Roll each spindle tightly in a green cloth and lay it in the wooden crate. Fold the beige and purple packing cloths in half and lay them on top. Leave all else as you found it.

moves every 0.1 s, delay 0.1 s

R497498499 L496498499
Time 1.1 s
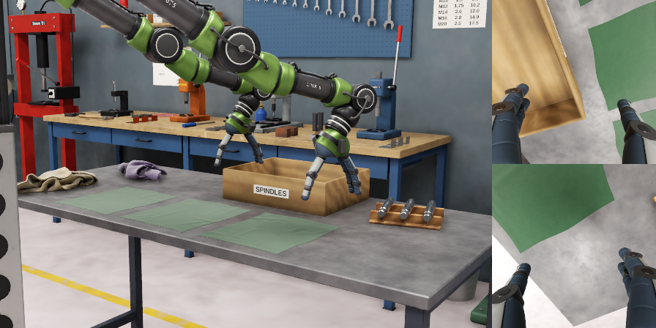C510 R553580620500600500588500547126t500425646i512574647m488574647e492495599 L496580732500600500412500453126t500575645i512426647m488426647e439491704

R497495499e503492501 L496495499e502493501
R497488499e503485501 L496488498e502486501
R497479499e502478501 L497479498e501479500
R496472499e501474501 L496472498e499477499
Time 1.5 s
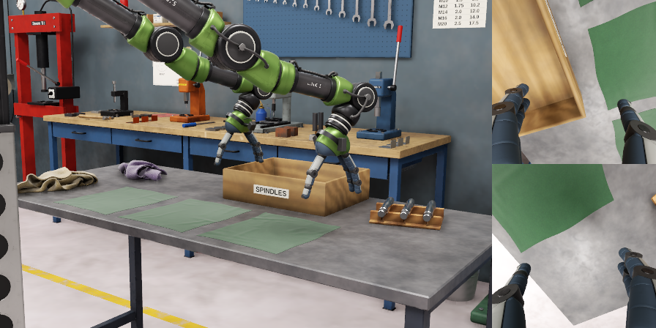C510 R554579620500600500588500547126t500425646i512574647m488574647e493494599 L496579732500600500412500453126t500575645i512426647m488426647e439490704

R496470499e501471501 L496469498e500474500
R496473499e504467502 L495473498e503468502
R497482499e505472502 L497482499e505471503
Re505481502 L497491499e505480503
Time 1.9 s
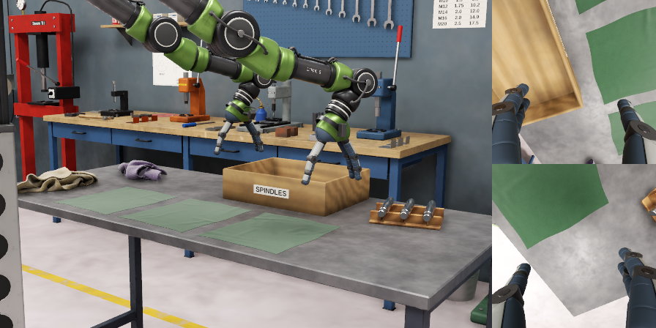C510 R553570620500600500588500547126t500425646i512574647m488574647e492487599 L496570732500600500412500453126t500575645i512426647m488426647e439484704

Le503490502
hold
hold
L496497498
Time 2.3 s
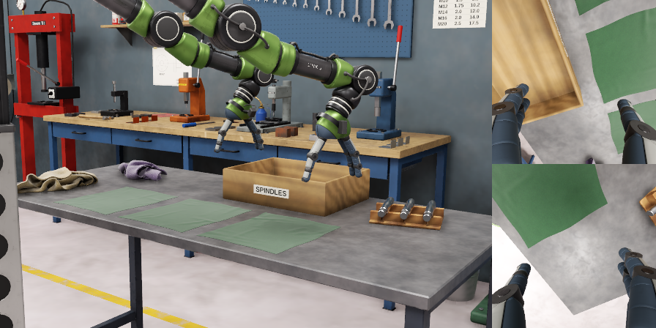C510 R554569620500600500588500547126t500425646i512574647m488574647e493483599 L496569732500600500412500453126t500575645i512426647m488426647e440480704

hold
B501499501
B505495504
B511488509
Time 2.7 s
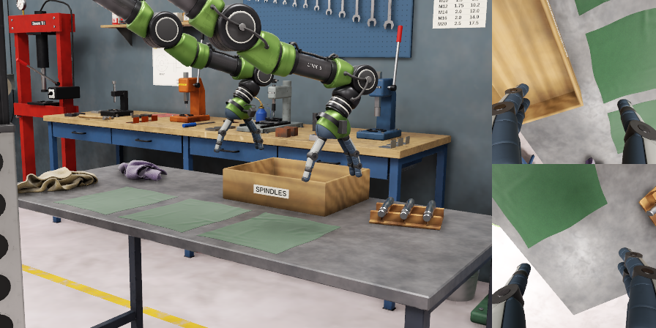C510 R554569620500600500588500547126t500425646i512574647m488574647e493483599 L496569732500600500412500453126t500575645i512426647m488426647e439480704

B517480515
B524473521
B530467526
B536461530
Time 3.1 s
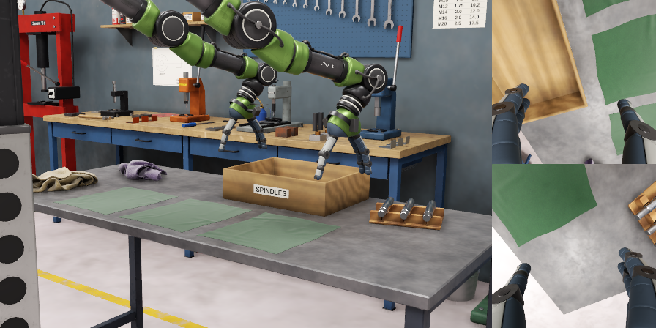C510 R561568624500600500586500551126t500425646i512574647m488574647e502482601 L499569733500600500414500449126t500575645i512426647m488426647e445480703

B540456534
B544452538
B547450540
B549448541
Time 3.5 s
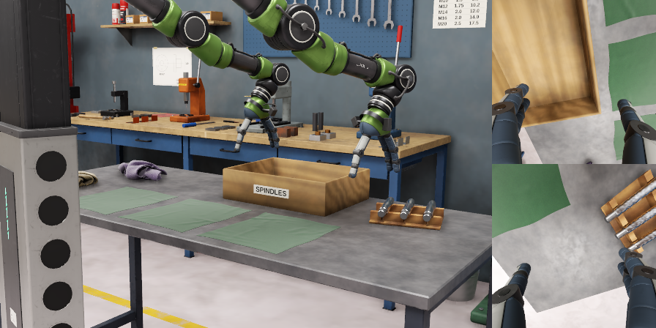C510 R585569636500600500580500560126t500425646i512574647m488574647e525483605 L512569737500600500420500440126t500575645i512426647m488426647e458480702

B550447542
B550447543
B549448542
B547450540
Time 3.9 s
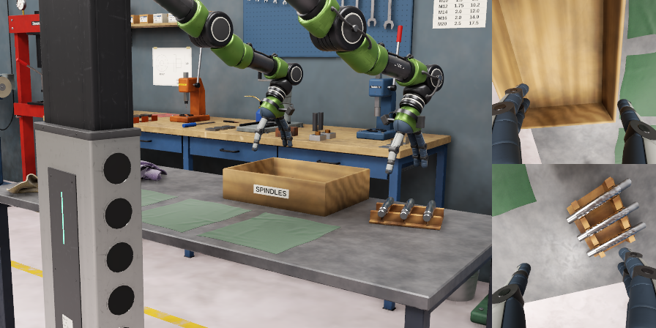C510 R606569649500600500573500568126t500425646i512574647m488574647e553483614 L523569743500600500427500432126t500575645i512426647m488426647e475480702

B544452537
B540456534
B536461531
B530467526
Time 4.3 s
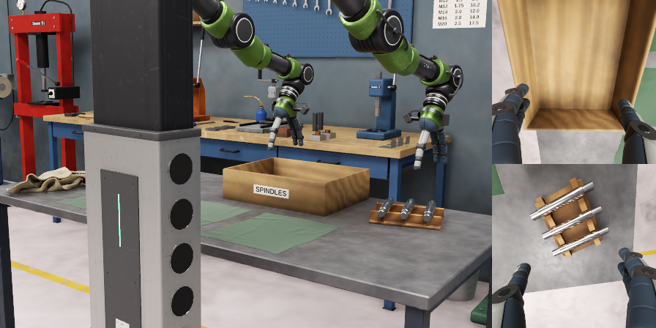C510 R629569668500600500565500576126t500425646i512574647m488574647e577483625 L535569751500600500435500424126t500575645i512426647m488426647e490480704

B524474521
B518480516
B512487510
hold
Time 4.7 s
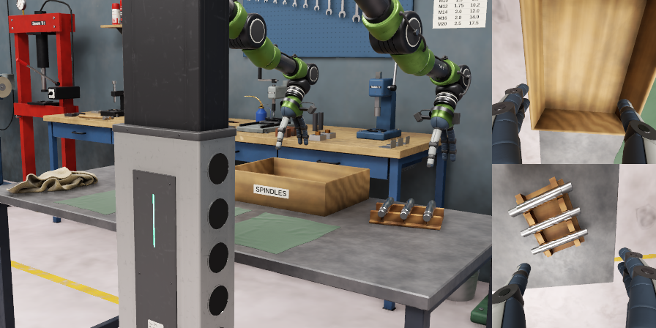C510 R638570677499600500561501579126t500425646i512574647m488574647e590484632 L539569755500600500439500421126t500575645i512426647m488426647e498481706

hold
hold
hold
hold
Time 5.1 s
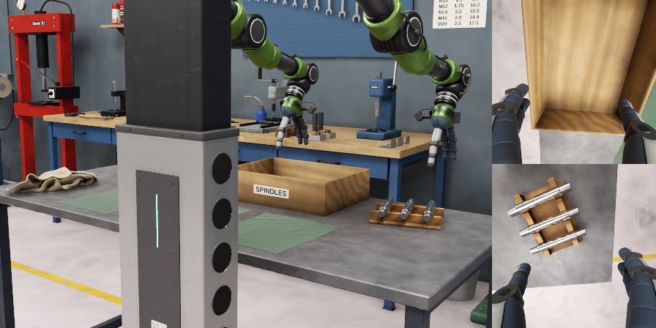C510 R638569678500600500560500580126t500425646i512574647m488574647e592484633 L539569755500600500440500420126t500575645i512426647m488426647e499481706

hold
hold
hold
hold
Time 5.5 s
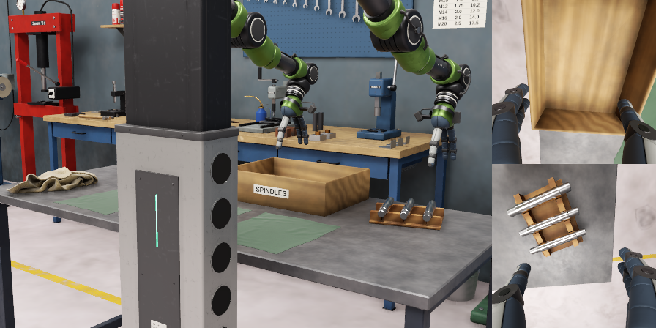C510 R639569678500600500560500580126t500425646i512574647m488574647e592483634 L539569755500600500440500420126t500575645i512426647m488426647e499480706

hold
R496499498500501499500t500504500i500496500m500496500 L497499498501500499500t500496500i500504500m500504500
R496501500501503499500t500512500i500488500m500488500 L499502500502500498500t500488500i500512500m500512500
R496504501501505498500 L500506502504500497500t500488500i500512500m500512500
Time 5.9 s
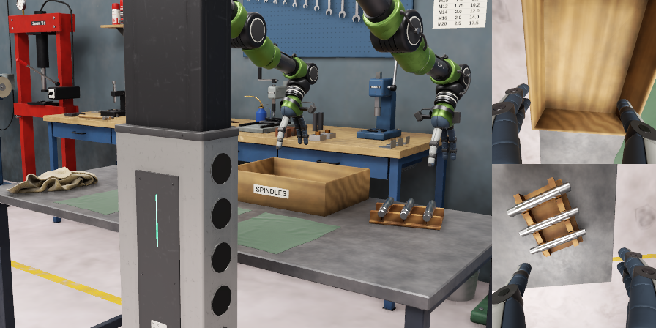C510 R638569678500600500561500579126t500427646i512571647m488571647e592483633 L539569755500600500440500420126t500573646i512428647m488428647e499480706

R496506502502507497500t500511499i500489499m500489499 L501508503506500496500t500489500i500511500m500511500
R495508502502509497500t500511499i500490499m500490499 L501509502507500495500t500489500i500511500m500511500
R494509503502510496500t500511500i500489500m500489500 L500508501508500494500t500489500i500511500m500511500
R493509503502510496500t500512500i500488500m500488500 L498507500508500493500t500489500i500511500m500511500
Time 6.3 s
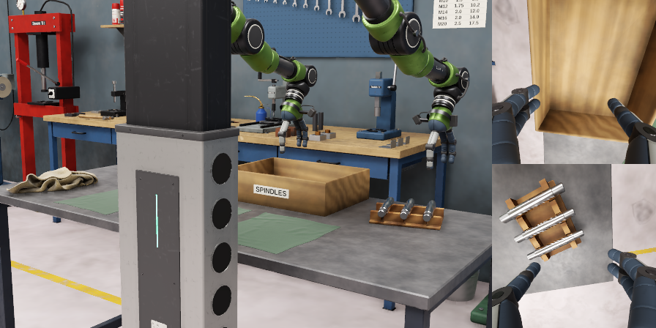C510 R638572679503600501567497574096t500443645i512556646m488556646e591485633 L541572757504600506440508420097t500558646i512444647m488444647e498485704

R492509503503511496500t500513500i500487500m500487500 L497506498509500493500t500489500i500511500m500511500
R492509502503511497500t500512500i500488500m500488500 L495504497509500493500t500489500i500511500m500511500
R492509503503511497500t500512500i500488500m500488500 L495502495509500494500t500489500i500511500m500511500
R493509502502511497500t500512500i500488500m500488500 L493499493508500494500t500489500i500512500m500512500
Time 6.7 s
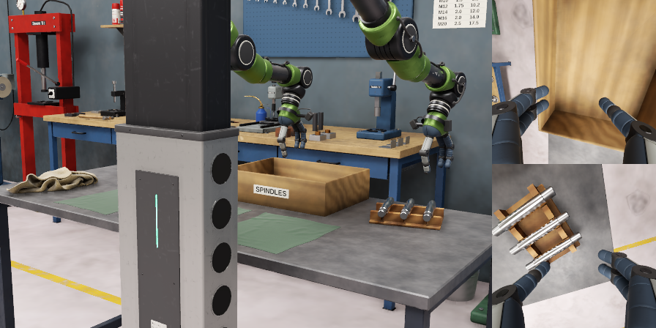C510 R636575681507600503575492565068t500457645i512542646m488542646e589488631 L540574757512598516441520422071t500545646i512457647m488457647e491496697

R492508502502511497500t500508500i500493500m500493500 L492497492508500494500t500489500i500512500m500512500
R492508502502511498500t500508498i500494499m500494499 L490495490508500493500t500496500i500503500m500503500
R491508501502511498500t500503500i500497500m500497500 L488493488509500493500t500491498i500507499m500507499
R491507501502511498500t500507499i500495499m500495499 L486491485509500493500t500496500i500504500m500504500
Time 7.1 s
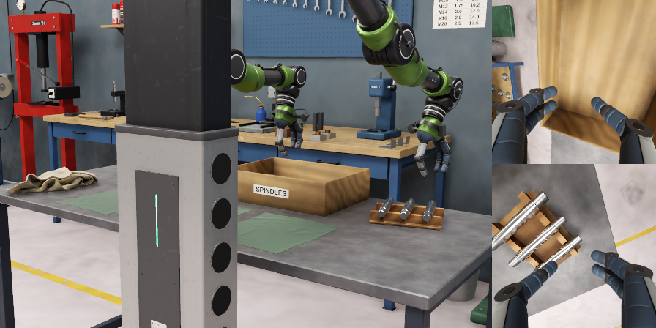C510 R634579682511599504582489556048t500468645i512533646m488533646e587491630 L538574755519595525443531424050t500534646i512467647m488467647e485506688

R490507501502511498500t500518495i500486497m500486497 L484490483509500494500t500491498i500507499m500507499
R490507500502512499500t500503500i500498500m500498500 L481491479508500494500t500481494i500516496m500516496
R490507501502512499500t500511498i500490499m500490499 L477494475507500495500t500495499i500504499m500504499
R490507500502512499500t500491503i500505502m500505502 L472498470505500496500t500505502i500498501m500498501
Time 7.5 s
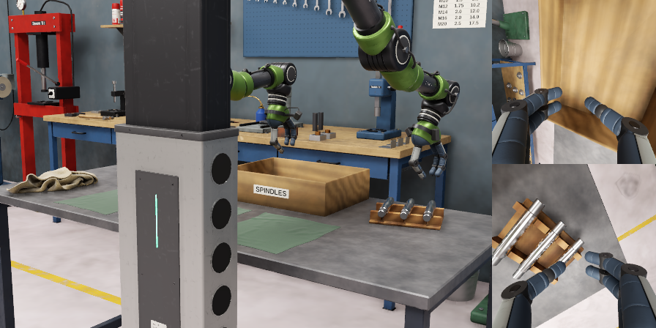C510 R632581683513599505589486544030t500478643i512525645m488525645e584495628 L533571750525591534445542428025t500520642i512478645m488478645e476515677

R489506500502511499500t500492502 L468502467504500497500i500493502m500493502
R488506499501511499500 L465504465
R488506499501511500500 L464505465502500498500
R488506499501512500500 L465503464502500498500
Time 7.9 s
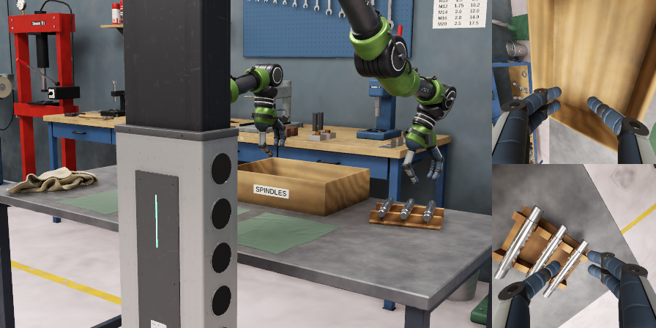C510 R628584683515599504593485532040t500471645i512528647m488528647e581498626 L523571739528588538447547430038t500529646i512473646m488473646e465521664

R488506499501512500500 L465501464
R488505499502512500500 L466498463502500499500
R487505498501511501500 L466496463502500499500
R487504498502511501500 L467494463
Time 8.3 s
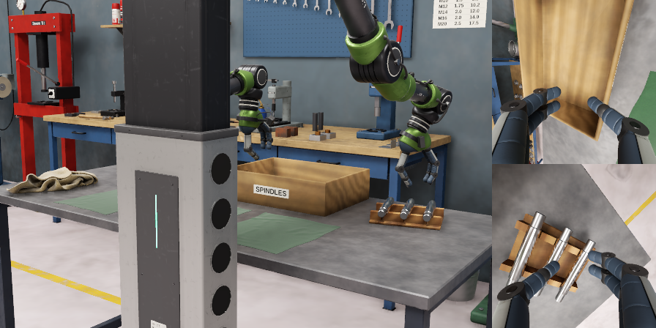C510 R625586683515599504597485519041t500470645i512529647m488529647e579502623 L512571728530587539448549431039t500529646i512473646m488473646e454524651

R486504497501511502500 L467494463501500499500
R486504497501511502500 L466497464
R486504498501511502500 L466502464
R485503497501511502500 L466509466499500501500
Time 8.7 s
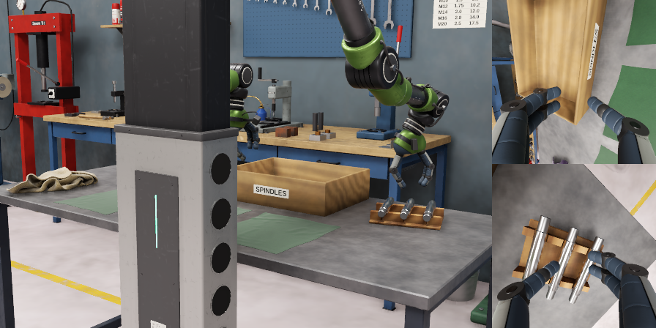C510 R620588683513599503599487507041t500470645i512529647m488529647e576505620 L501570716531586540448551431039t500529646i512472646m488472646e445524637

R485503498501512502500 L466514467498499502500
R484503496501512502500 L467517468497499503500
R484502497501511503500 L467518468497500503500
R483502496500511503500 L468517467497500503500
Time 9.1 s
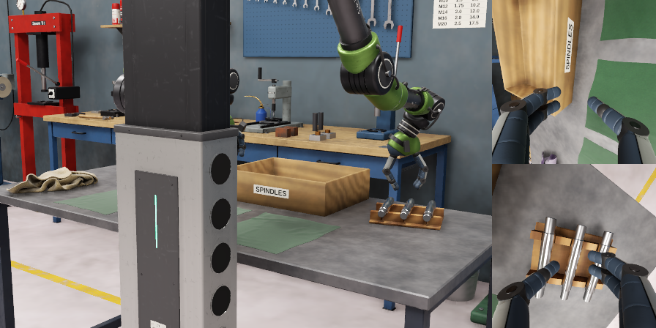C510 R616589682512599502599489493041t500470645i512529647m488529647e572508617 L491574706529587539448548430039t500529646i512472646m488472646e437522625

R483501497500511503500 L468516466497500503500
R482502496500511504500 L469515465497500503500
R483501496501511504500 L469514464497500503500
R482501495500511504500 L470513462497500502500
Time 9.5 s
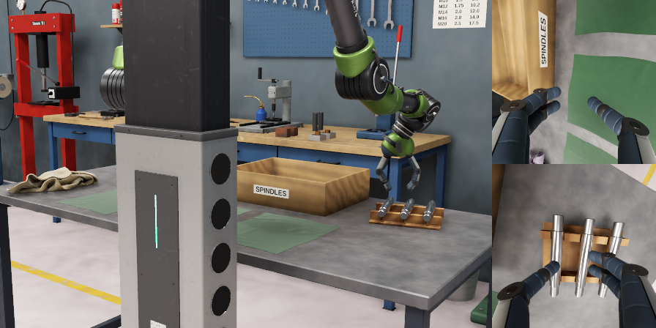C510 R611589681509600501598492483041t500470645i512529647m488529647e569511614 L482579696527589536446545429039t500529646i512472646m488472646e432518614

R483499496500511504500 L471511462496500502500
R483499496500510504500 L473509463496500502500
R484499496500509504500 L476507466497500502500
R486500496500507503500 L480505472498500502500
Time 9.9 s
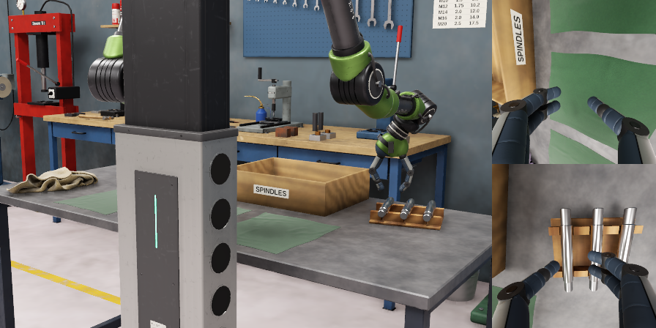C510 R605590680504600500596496471041t500470645i512529647m488529647e566514611 L472583684524591532445541427039t500529646i512472646m488472646e428513604

R489500497500505503500 L485504478498500501500
L491502486
R497499499500502501500
L498500497
